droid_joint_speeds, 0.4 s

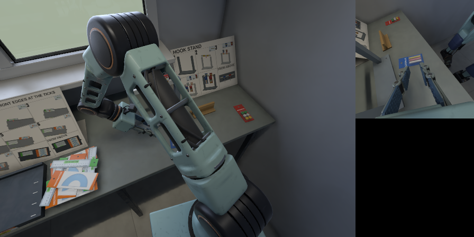R joints -25 48 13 97 -42 74 -23, 442 103 123, -6 -68 -73, -100 9 0, 32. Torso joints 421. Base. Camera -6 115 732, 61 -17 -77, -26 -96 0

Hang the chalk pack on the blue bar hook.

[-0.02, 0.39, -0.18, -0.05, -0.14, -0.10, 0.17, 0.41, 0.000, 0.000, 0.000, 0.000]
